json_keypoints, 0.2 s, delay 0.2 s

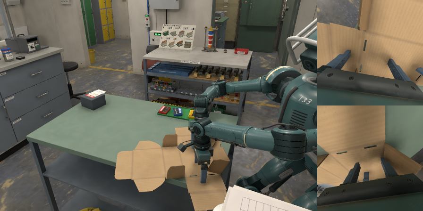R 484 -50 26, 7 40 -91, -100 2 -7, 60. L 519 92 15, 0 0 -100, -2 -100 0, 110. Base. Camera 729 842 706, -5 -89 -45, -100 8 -3
{"right": {"points": [475.8, -98.1, 135.8, 524.4, -50.5, 29.2, 444.5, -48.9, 23.6]}, "left": {"points": [519.3, 92.4, 134.8, 518.2, 27.7, 14.7, 520.6, 157.2, 14.8]}, "base": [0.0, 0.0, 0.000]}

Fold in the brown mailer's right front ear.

{"right": {"points": [525.8, -97.0, 162.7, 576.3, -56.7, 51.5, 484.1, -55.9, 48.2]}, "left": {"points": [520.2, 91.0, 121.0, 517.8, 27.2, 0.4, 520.9, 157.2, 1.7]}, "base": [-0.1, 0.0, 0.000]}
